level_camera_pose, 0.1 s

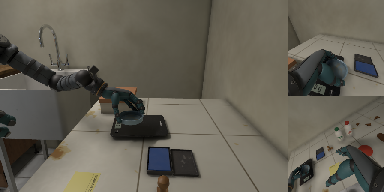R -230 92 238, 33 57 75, 75 33 -58, 96, tips 15 -12 123, 21 106 124, 4 106 125, -13 107 122, -28 104 102. L -51 284 581, 41 76 -50, -84 11 -52, 81, tips 16 1 125, 21 -91 127, 4 -100 125, -13 -96 121, -28 -93 108. Camera 372, 0 34 94, 100 1 0
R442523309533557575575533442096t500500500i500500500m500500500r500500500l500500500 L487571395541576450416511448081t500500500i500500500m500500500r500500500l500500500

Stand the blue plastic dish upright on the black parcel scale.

L494574404542576450416512447066t499491501m500506500r500504500
